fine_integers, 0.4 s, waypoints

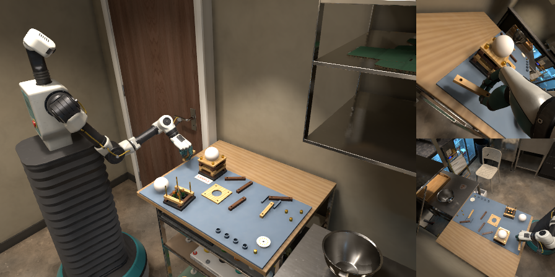R 516 -315 75, 1 0 -100, 34 -94 0, 12, tips 15 33 124, 24 59 125, 7 60 125, -10 41 58, -21 41 53. Base. Camera -258 -1541 983, 53 70 -48, 78 -62 -5
51553,-31454,7516,30940,5357,132,1174,1459,3301,12414,2375,5934,12534,654,6017,12483,-966,4108,5769,-2145,4068,5280,0,0,0

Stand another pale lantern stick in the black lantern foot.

49554,-29898,9318,28627,12966,163,0,1574,4299,12071,2271,5413,12364,617,5636,12292,-966,4208,5569,-2145,4168,5080,2,-4,-1
